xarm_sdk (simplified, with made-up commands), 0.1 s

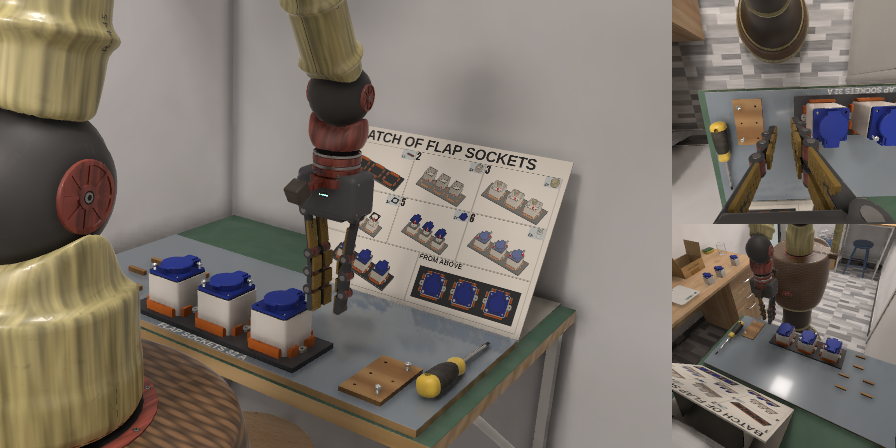R 529 60 121, 0 1 -100, -1 100 1, 22. Camera -309 -507 559, 79 53 -31, 57 -82 5
arm.set_servo_cartesian([528.9, 60.2, 120.7, 179.6, 0.2, -179.5])
arm.set_gripper_position(142)

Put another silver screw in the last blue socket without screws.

arm.set_servo_cartesian([518.5, 9.7, 109.2, 180.1, 0.2, -179.4])
